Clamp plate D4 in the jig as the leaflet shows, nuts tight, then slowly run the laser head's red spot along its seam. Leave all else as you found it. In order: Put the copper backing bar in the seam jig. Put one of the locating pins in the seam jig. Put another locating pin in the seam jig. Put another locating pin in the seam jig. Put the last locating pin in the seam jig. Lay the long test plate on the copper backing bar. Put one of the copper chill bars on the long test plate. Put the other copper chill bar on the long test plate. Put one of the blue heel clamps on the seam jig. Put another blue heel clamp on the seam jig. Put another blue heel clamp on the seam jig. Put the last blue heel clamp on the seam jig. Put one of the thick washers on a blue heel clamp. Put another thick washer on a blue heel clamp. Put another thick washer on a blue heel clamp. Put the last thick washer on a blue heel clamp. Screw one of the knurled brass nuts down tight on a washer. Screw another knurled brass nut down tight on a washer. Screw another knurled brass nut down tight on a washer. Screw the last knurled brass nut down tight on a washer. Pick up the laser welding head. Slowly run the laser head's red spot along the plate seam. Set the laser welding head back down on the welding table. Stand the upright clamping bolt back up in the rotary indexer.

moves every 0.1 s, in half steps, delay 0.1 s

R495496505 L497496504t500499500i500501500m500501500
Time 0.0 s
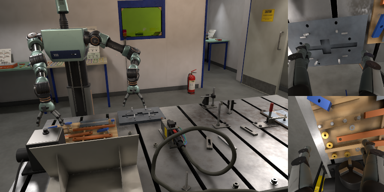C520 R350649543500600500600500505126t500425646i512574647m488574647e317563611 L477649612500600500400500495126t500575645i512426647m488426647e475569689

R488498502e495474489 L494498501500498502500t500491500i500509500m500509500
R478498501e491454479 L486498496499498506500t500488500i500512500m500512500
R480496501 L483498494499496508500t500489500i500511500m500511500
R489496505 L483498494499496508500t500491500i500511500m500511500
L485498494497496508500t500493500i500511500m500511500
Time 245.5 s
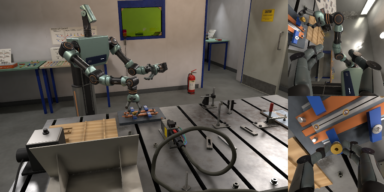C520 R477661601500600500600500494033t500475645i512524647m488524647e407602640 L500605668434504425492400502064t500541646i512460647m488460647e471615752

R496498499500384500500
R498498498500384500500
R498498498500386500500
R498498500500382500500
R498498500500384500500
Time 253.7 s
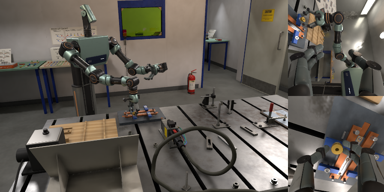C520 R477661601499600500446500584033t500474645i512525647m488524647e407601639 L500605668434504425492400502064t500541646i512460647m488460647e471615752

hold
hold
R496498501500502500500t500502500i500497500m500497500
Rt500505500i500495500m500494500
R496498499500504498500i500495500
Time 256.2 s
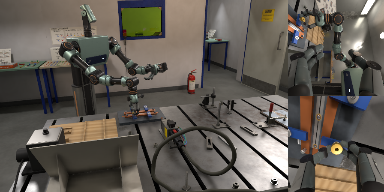C520 R477662602500600500541500409020t500481645i512518646m488518646e407602640 L500605668434504425492400502064t500541646i512460647m488460647e471615752

R500496500500616500500
R500496500498616500500
R498496500498616500500
R498496498500616498500
R498496498500614498500
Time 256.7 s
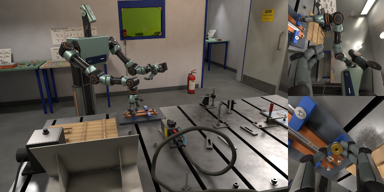C520 R477662602499600500449499414020t500482645i512518646m488518646e407601640 L500605668434504425492400502064t500541646i512460647m488460647e471615752

R498496498500618500500
R498496498500614500500
R498496498500610500500
R498496498498580500500
hold
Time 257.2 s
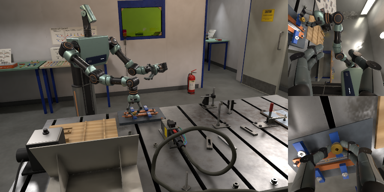C520 R478662601500600500400500501020t500482645i512518646m488518647e407601639 L500605668434504425492400502064t500541646i512460647m488460647e471615752

R498496500500506500500
hold
hold
Rt500519491i500485494m500484494
Rt500508497i500494498m500493498
R496496499500496498500t500499500i500501500m500501500
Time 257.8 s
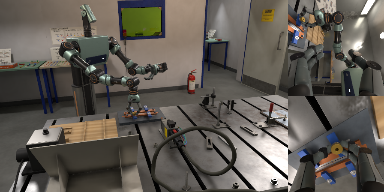C520 R478662601499600500404499526020t500482645i512518646m488518647e408600639 L500605668434504425492400502064t500541646i512460647m488460647e471615752

R496496499500488498500t500498500i500502500m500502500
R496498501500452500500t500497500i500502500m500502500
R498498502500412500500t500496500i500503500m500503500
R497500504500390500500i500503500
R496498503500384500500m500503500
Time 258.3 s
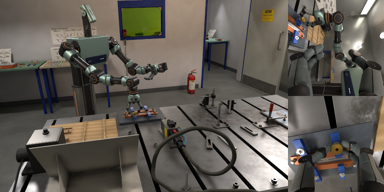C520 R478662601500600500400500493027t500478645i512522647m488522647e407600639 L500605668434504425492400502064t500541646i512460647m488460647e471615752

R494498503500384500500
R494498503500386498500t500499500
R496498503500386500500t500499500
R496498501500384500500
R496498501500382500500t500499500i500501500
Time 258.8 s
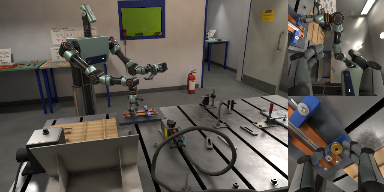C520 R477662602500600500466500406032t500475645i512524647m488525647e407602640 L500605668434504425492400502064t500541646i512460647m488460647e471615752

R494498501500382500500
R494498501500384500500
R494498499500386500500
R494498499502386500500
R496498499502384500500
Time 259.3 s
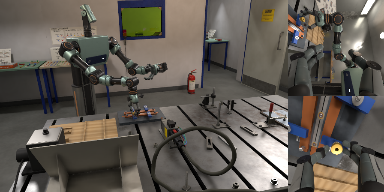C520 R477662602500600500567500426033t500475645i512525647m488525647e407602640 L500605668434504425492400502064t500541646i512460647m488460647e471615752

R496496497500384500500
R496496497500384498500
R496498497500384500500
R496498497500386500500
R498498500500386500500
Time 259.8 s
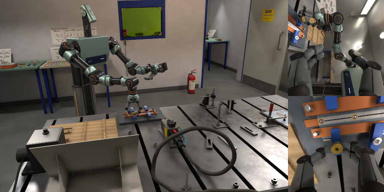C520 R477662601500600500597500523033t500475645i512525647m488525647e407602640 L500605668434504425492400502064t500541646i512460647m488460647e471615752

R498498500500386500500
R498498500500382500500
R498496500500382500500
R498498500500386500500
R500498500500394498500
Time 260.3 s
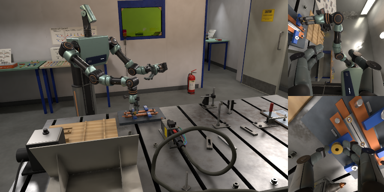C520 R477662601500600500528500596033t500475645i512525647m488525647e407601639 L500605668434504425492400502064t500541646i512460647m488460647e471615752

R500498500500430498500
R498498500500474500500
hold
R496498501
hold
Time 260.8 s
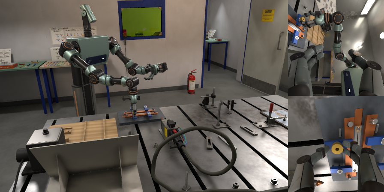C520 R477662601500600500486500599033t500475645i512525647m488525647e407601639 L500605668434504425492400502064t500541646i512460647m488460647e471615752

hold
R496496501500502500500t500503500i500496500m500495499
Rt500504500i500495500m500494499
R498496502500502500500t500504500i500495500
R498496502500510500500t500504500i500495500m500495500
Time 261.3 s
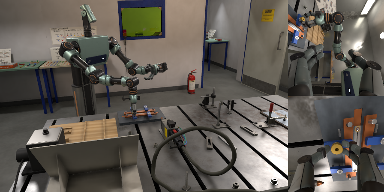C520 R477662601500600500487500599027t500477645i512521647m488521646e407601639 L500605668434504425492400502064t500541646i512460647m488460647e471615752

R496496499500550500500t500504500i500495500m500501500
R494498499500590500500t500503499i500497499m500497499
R494498501500612500500t500512495i500490496m500491496
R496498501498614500500t500520491i500484493m500482493
R496498501498612500500t500522490i500482493m500481493
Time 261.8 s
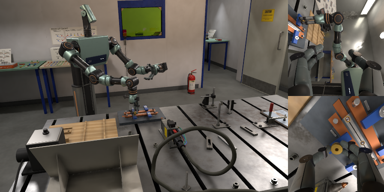C520 R477662601500600500551500586021t500481645i512518646m488519646e407601639 L500605668434504425492400502064t500541646i512460647m488460647e471615752

R496496501500614500500t500522490
R496496501500614498500
R496496501500614500500
R496496501500616500500
R498496502500614500500
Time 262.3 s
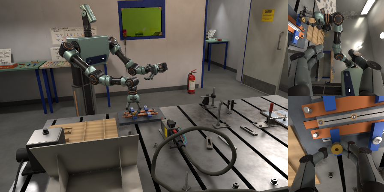C520 R477662601500600500600500499020t500481644i512518646m488519646e406602640 L500605668434504425492400502064t500541646i512460647m488460647e471615752

R498496502500614500500
R498496502500616500500
R498496502500612500500
R498496502498614500500
R498496502498614500500
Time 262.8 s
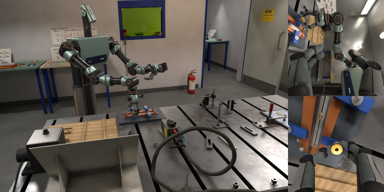C520 R477662602500600500548500412020t500481644i512518646m488519646e407602640 L500605668434504425492400502064t500541646i512460647m488460647e471615752

R498496502500612500500
R498496500500614500500
R498496500500614500500
R498496500500616500500
R498496500500614498500
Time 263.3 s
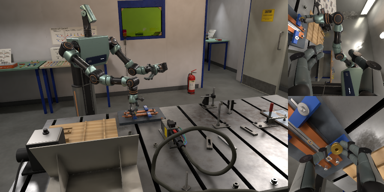C520 R478662602499600500449500414020t500481644i512517646m488519646e407601640 L500605668434504425492400502064t500541646i512460647m488460647e471615752

R496496499500604498500
R496496501500564500500
R496496501500524500500
Ri500485494m500480492
hold
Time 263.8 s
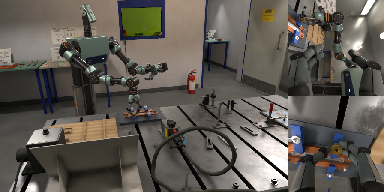C520 R478662601500600500409500458019t500481644i512515646m488520646e407601640 L500605667434504425492400502064t500541646i512460647m488460647e471615752

Rt500515494i500490496m500485495
Rt500505499i500497499m500496499
R495498505500498500500t500499500i500501500m500501500
Rt500498500i500502500m500502500
R495498505500486500500t500497500i500503500m500503500
R495498505500446500500t500497500i500503500m500503500
R495498505500406500500m500502500
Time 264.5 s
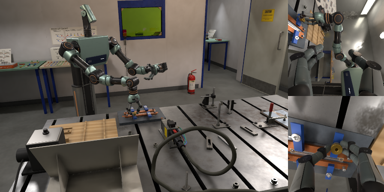C520 R478662601500600500413500450026t500478645i512519646m488523647e407601640 L500605668434504425492400502064t500541646i512460647m488460647e471615752

R496498503500388500500t500499499i500501499
R496498501500392500500t500500499
R496498501500434500500
R496498501500476500500
hold
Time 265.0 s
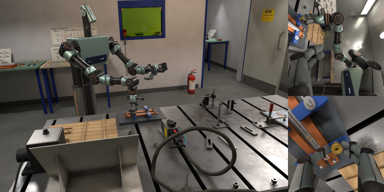C520 R477662602500600500473500404029t500477644i512521646m488524647e407602640 L500605668434504425492400502064t500541646i512460647m488460647e471615752

hold
Rt500502501i500497501m500495500
R496498501500502500500
Rt500502501i500502501m500495500
R498498502500504500500t500503501m500495500
Rt500504500m500495500
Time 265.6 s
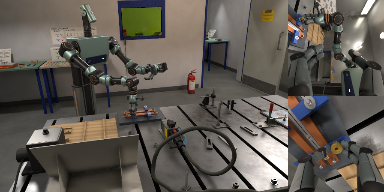C520 R477662602500600500473500404025t500478645i512520647m488520647e407602640 L500605668434504425492400502064t500541646i512460647m488460647e471615752

R498498502500506500500t500505500m500499500
R498498502500524500500t500504498i500496499m500496498
R498498500500544500500t500513495i500488497m500488496
R498498500500556500500t500519491i500482494m500481493
R498498500500558500500t500516494i500487496m500484495
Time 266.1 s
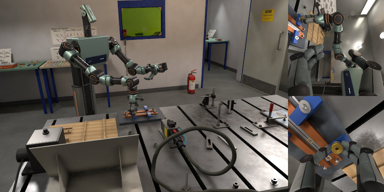C520 R477662602500600500456500410022t500481645i512521646m488520647e407602640 L500605668434504425492400502064t500541646i512460647m488460647e471615752

R500496500500560500500t500518492i500486495m500484494
R500496498500560500500t500520491i500484494m500485494
R500498498500538500500t500522489i500482493m500482492
Ri500484494
R496496501t500522490m500480492
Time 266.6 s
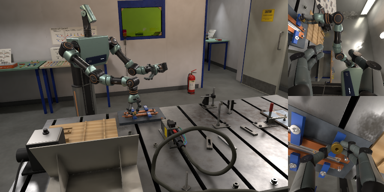C520 R478662602499600501420500441020t500482645i512519646m488519647e407601640 L500605668434504425492400502064t500541646i512460647m488460647e471615752

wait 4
R496496501
hold
R496494503
hold
hold
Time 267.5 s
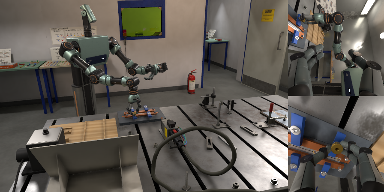C520 R478662602499600500419499441019t500482645i512519646m488519647e407601640 L500605668434504425492400502064t500541646i512460647m488460647e471615752

hold
R496494501500530498500
R496496499500556500500
R496496499500566500500
R496496499498562500500
R496496499500542500500
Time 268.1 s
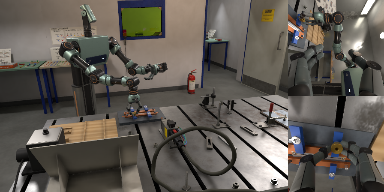C520 R478662602499600500405500468020t500482645i512519646m488518647e407601640 L500605668434504425492400502064t500541646i512460647m488460647e471615752

hold
Ri500487495m500478491
hold
Rt500517493i500491497m500483494
Rt500506498i500497499m500494498
Rt500499500i500501500m500501500
R495496505500498500500t500498500i500502500m500502500
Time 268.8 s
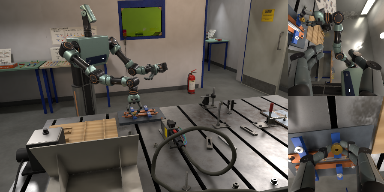C520 R478662601500600500401500486020t500481645i512517646m488519647e407601639 L500605668434504425492400502064t500541646i512460647m488460647e471615752

R495496505500490500500t500497500i500503500m500503500
R497498504500452500500t500497500i500503500m500504500
R497498504500410500500
R496498501500388498500
R496498501500390498500
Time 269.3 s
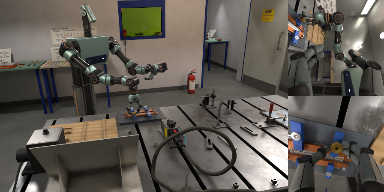C520 R478661602499600500417499445029t500477645i512522646m488524647e407601640 L500605668434504425492400502064t500541646i512460647m488460647e471615752

R496498501500428500500
hold
hold
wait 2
R496498499t500504500i500496500m500495499
R496498499500502498500t500505500m500494499
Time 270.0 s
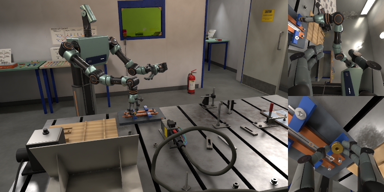C520 R477662602499600500447500415030t500476645i512523646m488524647e407601640 L500605668434504425492400502064t500541646i512460647m488460647e471615752

Ri500496500m500494500
Rt500505500i500501500m500495500
R496498499500502500500t500504498i500496499m500497499
R496500499500508500500t500513494i500489496m500491496
R498500500500524500500t500517493i500485495m500487495
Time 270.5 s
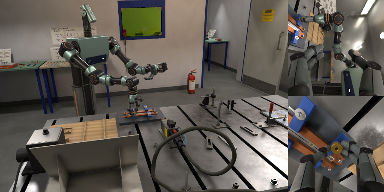C520 R477662602500600500445500416023t500480646i512521647m488520647e407602640 L500605668434504425492400502064t500541646i512460647m488460647e471615752

R498498500500544500500i500487496m500488496
R498496500500556500500t500518492i500486495m500487495
R498498500500562500500t500520491i500484494m500485494
R496498501500562500500t500522490i500483494m500483494
R496496503500558500500i500485494m500482493
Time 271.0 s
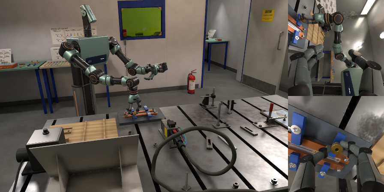C520 R478662601500600500418500443020t500482645i512518646m488520646e407601640 L500605668434504425492400502064t500541646i512460647m488460647e471615752

R494496503500536500500i500486495m500481493
R493498505502516500500
hold
hold
R495496507500500500500t500517493i500492497m500485495
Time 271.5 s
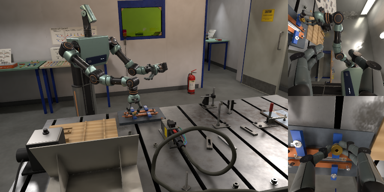C520 R478662601500600500405500468019t500482645i512515645m488520646e407601639 L500605667434504425492400502064t500541646i512460647m488460647e471615752

Rt500506498i500497499m500495499
Rt500499500i500501500m500501500
R493492507t500498500i500502500m500502500
R493468507500494500500t500497500i500503500m500503500
R486448500500484500500t500497500i500503500m500504500
R451456475500458500500t500493500i500509500m500505500
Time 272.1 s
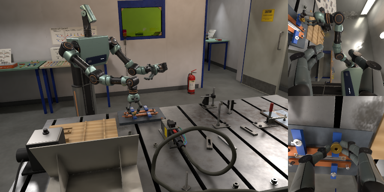C520 R477661601500600500405500468024t500478645i512518646m488522647e407602640 L500605668434504425492400502064t500541646i512460647m488460647e471615752

R410482448500436500500m500504500
R388498433500424500500m500503500
R386500432500422500500
R388500435500422500500i500501501
R388500435500422500500
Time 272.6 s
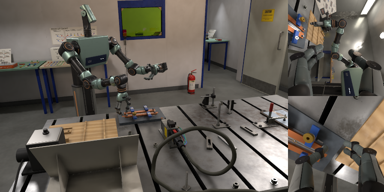C520 R459654591501600500431500427039t500471645i512527646m488527647e393613635 L500605668434504425492400502064t500541646i512460647m488460647e471615752

R391500437498424502500
R389498437498422502500
R390498435498422502500
R392500435500424500500
R389500437500424500500
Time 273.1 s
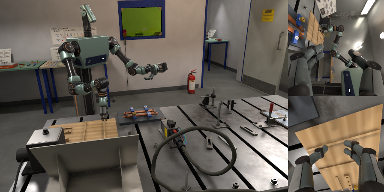C520 R427654571501600498504498400040t500471645i512528647m488528647e368618622 L500605668434504425492400502064t500541646i512460647m488460647e471615752

R388498435498424502500
R389498437498424502500
R393498437498424502500
R391498437498424502500
R393498439498424500500
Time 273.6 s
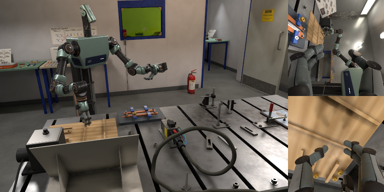C520 R398654553501600498568498426040t500471645i512528647m488528647e341611609 L500605668434504425492400502064t500541646i512460647m488460647e471615752

R391498437498424502500
R391498437498424502500
R389498437498422502500
R393498439498424502500
R391498439496424501500
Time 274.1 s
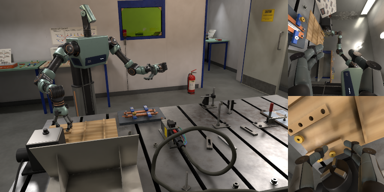C520 R372655537502600498598498480040t500471645i512527647m488528647e322596602 L500605667434504425492400502064t500541646i512460647m488460647e471615752

R399500442496426501500
R423518458498444502500
R451536473498464502500
R479532491498482502500
R494512499
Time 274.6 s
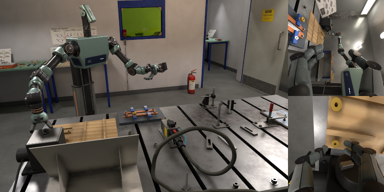C520 R347659522503600497591498542040t500471645i512527647m488528647e320590599 L500605667434504425492400502064t500541646i512460647m488460647e471615752

hold
R499496504
hold
hold
R501496504
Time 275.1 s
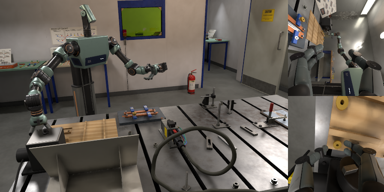C520 R346661521503600497590499544040t500471645i512527647m488528647e321591599 L500605667434504425492400502064t500541646i512460647m488460647e471615752

R503496504
hold
hold
hold
R503518492
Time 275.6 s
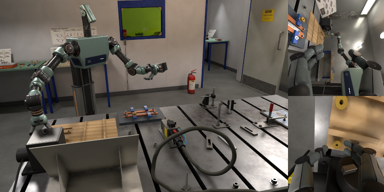C520 R346661521502600497590499544040t500471645i512527647m488528647e321591599 L500605667434504425492400502064t500541646i512460647m488460647e471615752

R508540485498502502500
R511550489
R504544497500500502500
R500526502
R499506504
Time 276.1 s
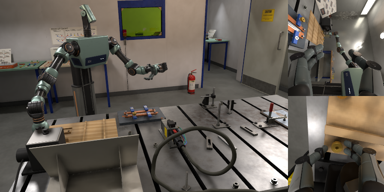C520 R348671518502600497590500544040t500471645i512527647m488528647e332594597 L500605667434504425492400502064t500541646i512460647m488460647e471615752

hold
hold
Rt500504500i500495500m500495500
Rt500505500i500494500
Rm500495500
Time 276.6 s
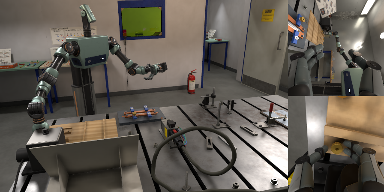C520 R348671519501600496590500544036t500472645i512526647m488526647e333595597 L500605667434504425492400502064t500541646i512460647m488460647e471615752

Rt500504500i500494500m500495500
Rt500504500i500494500m500495500
Rt500504500i500494500m500495500
Rt500504501i500494500m500495500
Rt500499500i500499499m500494500
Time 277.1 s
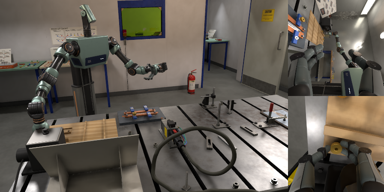C520 R348671519501600496590500544024t500478645i512519647m488519647e333595597 L500605667434504425492400502064t500541646i512460647m488460647e471615752

Rt500507497i500493497m500494498
Rt500516494i500487495m500489496
Rt500520492i500486495m500488495
Rt500515494i500489496m500490496
Rt500515494i500488496
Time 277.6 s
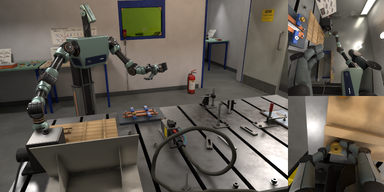C520 R348672519501600496590500544020t500480645i512517646m488517647e333595597 L500605667434504425492400502064t500541646i512460647m488460647e471615752

Rm500489496
hold
R499492504
R499470504
R499444506
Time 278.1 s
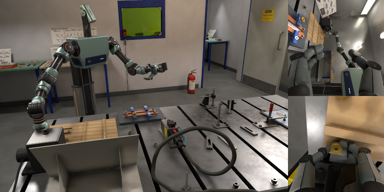C520 R348671519501600496590500544020t500480645i512517647m488517647e332595597 L500605667434504425492400502064t500541646i512460647m488460647e471615752

R504418513
R515410524t500515494m500488495
R544434546t500518493i500486495m500486495
R568472567t500520492i500484494m500485494
R573492570i500483494m500484494
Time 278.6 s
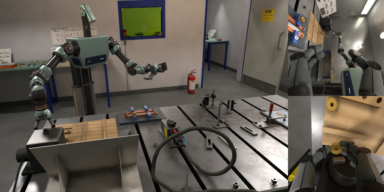C520 R354654525501600496590501544020t500480645i512517647m488517646e319590599 L500605668434504425492400502064t500541646i512460647m488460647e471615752

R561496558
R536498535
hold
hold
hold
